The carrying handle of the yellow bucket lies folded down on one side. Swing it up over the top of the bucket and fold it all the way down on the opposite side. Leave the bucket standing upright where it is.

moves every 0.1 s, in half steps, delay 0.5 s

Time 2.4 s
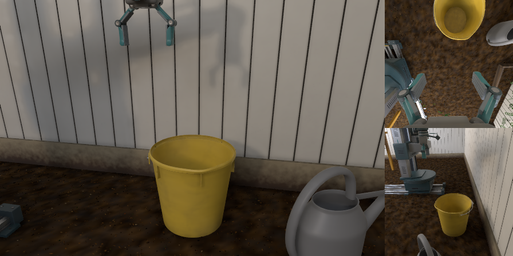C519 R474505411500600500598500479096e450450408

hold
R502508514502504496500
R506518536502512492500
R511534567502522486500
R516548593501528483500
R518558610503532479500
R519562615503532479492
R519562612506532478500
R520564613506532478488
R519566612504532478500
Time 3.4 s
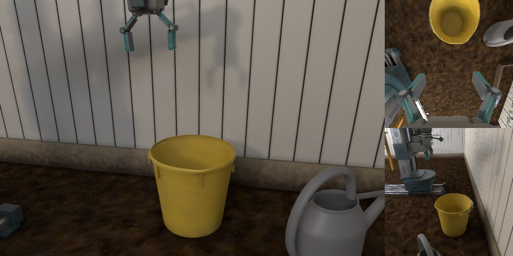C519 R476510422507600500595493468096e448455416

R519566612503532479488
R518570610505532480500
R518572608505532480488
R519574606506532478500
R518578603504532478488
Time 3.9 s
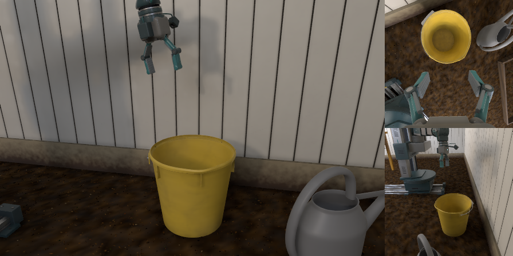C519 R481525448524597499581479445079e444469440

R518582599504532478500
R517586596503532479500
R519592588505534480500
R517600578505534480500
R515602562505532480500
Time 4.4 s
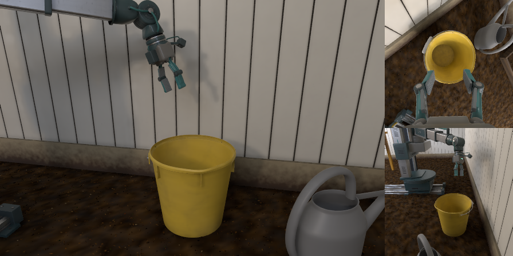C519 R486542472538592493560469426057e442486464

R511596543503530479500
R508580521504526482500
R504560506502520486500
R503536499502512492500
hold
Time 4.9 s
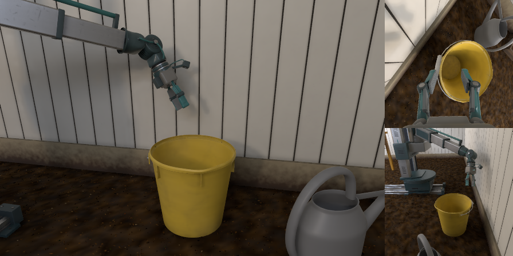C519 R490564491550585483533464413054e442509487

hold
hold
R501520487
R502542477
R503558470500502500500
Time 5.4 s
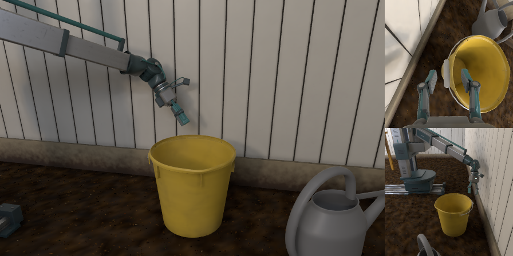C519 R491576494555580477516462409054e441522493

R503560470
R504556473
R502556477
R504548482
R503540484
R501528487
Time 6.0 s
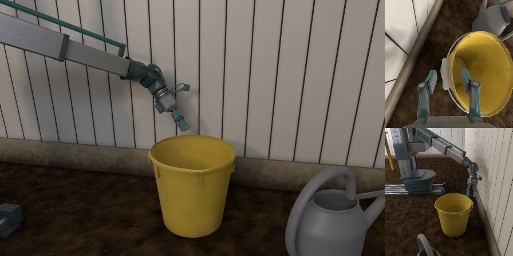C519 R492585489555580476516462409054e442530489

R502512490
R502498492
R501484494
R500472496
R501458498
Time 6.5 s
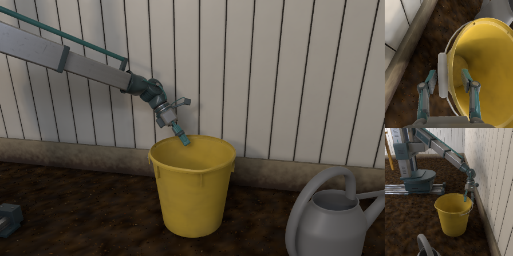C519 R492595485555580476516462409054e443539485

R501446498
R502438496
R502428492
R503420484502500501500
R505422474508502506500
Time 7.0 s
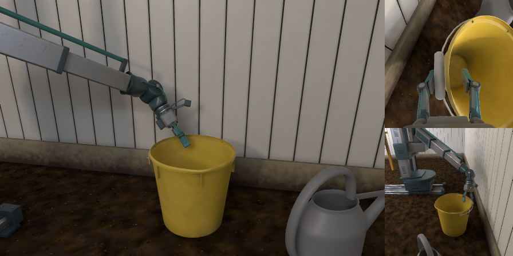C519 R493593484555580476516462409054e443536484

R508426464516504514500
R510432454522504519500
R511436448524504520481
R512444450525504518500
R509452456525502518469
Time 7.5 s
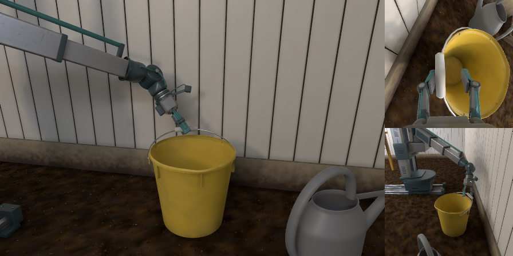C519 R493577482554581477516463408054e443521480

R508464464521502516500
R507478470516502514500
R506490483
hold
hold
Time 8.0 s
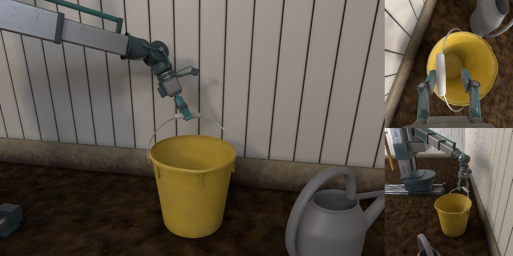C519 R495561471541591493517484403043e451503463

hold
hold
R505494480506500505500
R510488460513498510500
R515482439519498516500
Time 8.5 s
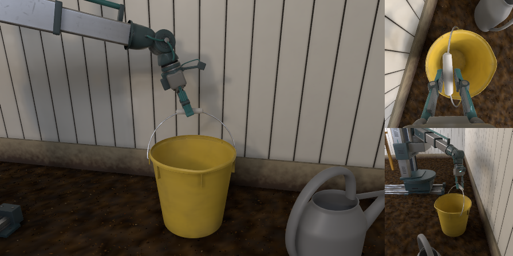C519 R496558467535594499517492402023e454499457

R518482429522498519500
R518488423526500521500
R517496420526500521506
R516508422526498521500
R516516422526496521518
R516526428526496521500
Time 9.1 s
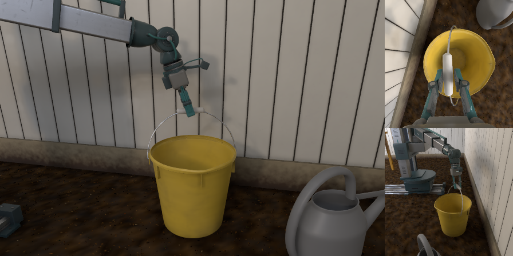C519 R498556459529596507518502402023e460496444

R515532434526496521519
R513540444526494521500
R512546450526494521507
R510552454524494520500
R509556456522494519500
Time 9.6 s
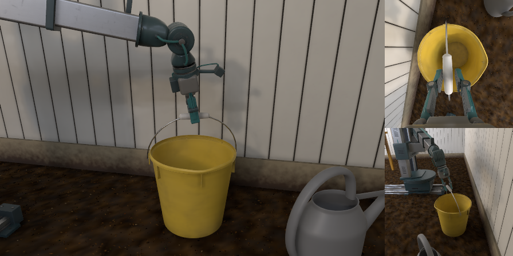C519 R501557441513595527517525405038e471498418

R508564460517494515500
R508568464514496509500
R505570469
R504568478
R502562486
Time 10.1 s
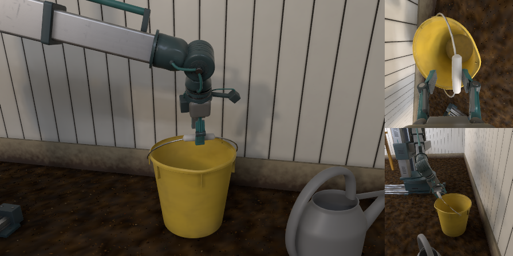C519 R504567429497589546515546413054e483511399

R502556490
R502544496
R501536498
R500526500
R500522500
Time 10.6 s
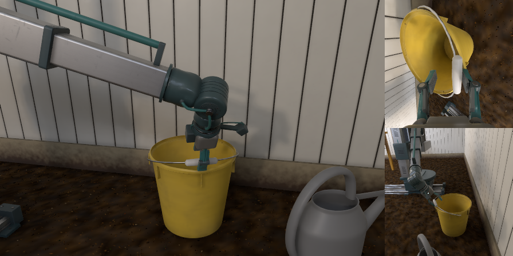C519 R505582422491584553515554417054e487527391

R500520500
R500518500
R500514500
R500506500
hold
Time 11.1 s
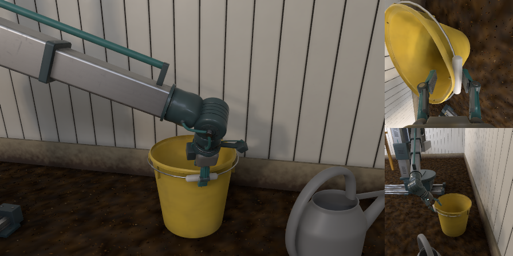C519 R506591421491584553515554417054e487534390

hold
R502486492
R504470482497500501512
R506450472494500499500
R505436469487500499531
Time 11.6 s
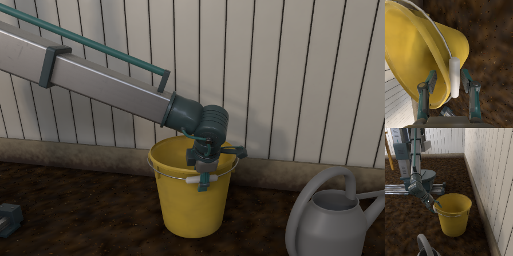C519 R505594421491585553515553417054e487537390

R505412471481500498500
R505392474474500495522
R504378482469498495500
R501376487468498494500
R502392492471500495500
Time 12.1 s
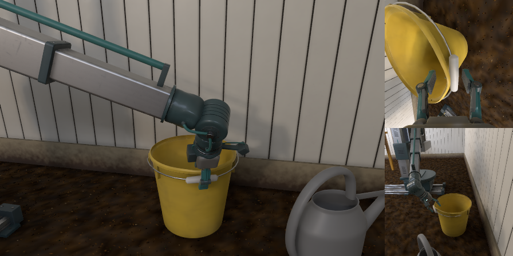C519 R506588417491586551515551415068e488529388

R502416496478500496500
R501452498
hold
hold
hold
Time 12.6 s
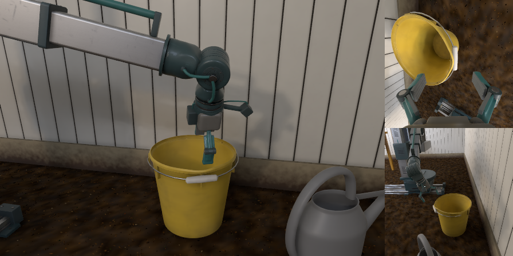C519 R507563412494595531517532407096e486501395

hold
hold
hold
hold
hold
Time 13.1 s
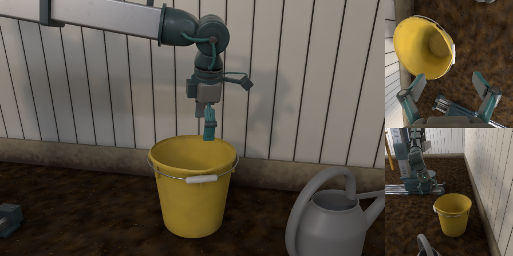C519 R507554412495597524517524405096e485495397

hold
hold
hold
hold
hold
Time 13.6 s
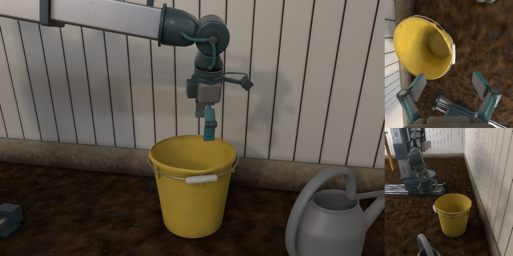C519 R507554412495597524517524405096e485495397

hold
hold
hold
hold
hold
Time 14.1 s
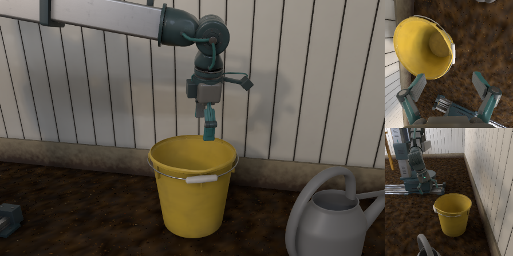C519 R507554412495597524517524405096e485495397

done
